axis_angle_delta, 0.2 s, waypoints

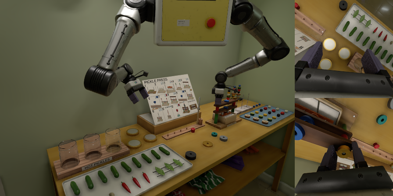R 297 -320 178, 0 0 -100, -92 39 0, 38. L 93 214 280, -35 -51 -79, -84 55 2, 94. Base. Camera -874 232 594, 95 -5 -31, -5 -100 0

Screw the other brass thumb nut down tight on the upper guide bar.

right position: 0.0 -0.1 0.0; rotation: 0.00 0.00 1.00 27.0
left position: 0.0 0.0 0.0
base: 0.0 0.0 0.0
